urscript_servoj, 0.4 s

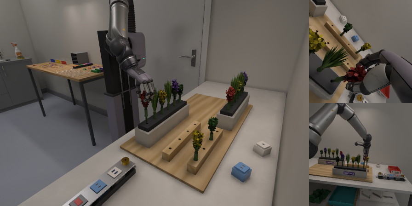R joints 146 14 -37 97 -115 34 92, 501 -403 214, -1 1 -100, 100 0 -1, 38, tips 12 13 105, 18 63 106, 3 62 105, -11 57 102. Torso joints 799. Base. Camera 900 -848 453, -57 71 -41, 79 61 -3
servoj([2.5556, 0.2483, -0.6518, 1.6873, -2.0001, 0.5979, 1.6139])
rq_move(136)
set_thumb([0.012, 0.013, 0.105])
set_index([0.018, 0.063, 0.106])
set_middle([0.003, 0.062, 0.105])
set_ring([-0.011, 0.057, 0.102])
set_torso([0.799])
set_base([0.000, 0.000, 0.0000])

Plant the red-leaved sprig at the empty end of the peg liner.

servoj([2.5370, 0.2860, -0.6247, 1.6919, -1.9674, 0.5637, 1.5592])
rq_move(145)
set_thumb([0.013, 0.014, 0.105])
set_index([0.018, 0.062, 0.105])
set_middle([0.003, 0.063, 0.105])
